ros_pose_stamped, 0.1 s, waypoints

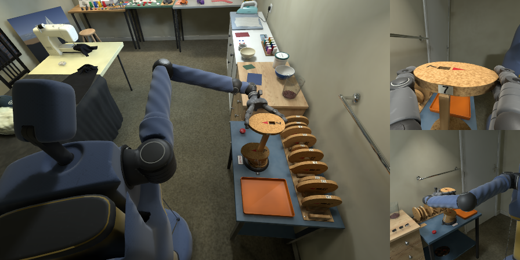R 257 -776 363, -99 10 -2, 10 100 -1, 152, tips 0 -97 174, 15 98 174, -15 91 177. Base. Camera -281 -339 1060, 63 -9 -77, -20 -98 -5
pose: {position: {x: 0.2572, y: -0.7764, z: 0.3628}, orientation: {x: -0.038, y: -0.714, z: -0.031, w: 0.699}}
gripper: {position: 0.1523}
thumb: {thumb_x: 0.0000, thumb_y: -0.0970, thumb_z: 0.1739}
index: {index_x: 0.0152, index_y: 0.0978, index_z: 0.1741}
middle: {middle_x: -0.0152, middle_y: 0.0913, middle_z: 0.1768}
base: {forward: 0.0000, left: 0.0000, turn_left: 0.000}

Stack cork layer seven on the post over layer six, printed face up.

pose: {position: {x: 0.2599, y: -0.7751, z: 0.3619}, orientation: {x: -0.037, y: -0.708, z: -0.035, w: 0.705}}
thumb: {thumb_x: 0.0000, thumb_y: -0.0811, thumb_z: 0.1802}
index: {index_x: 0.0152, index_y: 0.0788, index_z: 0.1811}
middle: {middle_x: -0.0152, middle_y: 0.0855, middle_z: 0.1790}
base: {forward: 0.0000, left: 0.0000, turn_left: 0.001}
